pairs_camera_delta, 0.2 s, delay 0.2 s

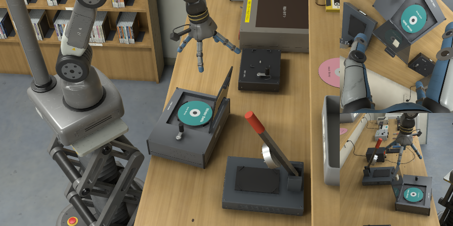R 119 -181 1595, 26 73 64, 37 -68 63, 126, tips 0 -73 123, 96 0 109, 0 73 123, -95 0 110. Camera 1364, -9 -70 -71

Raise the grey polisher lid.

done
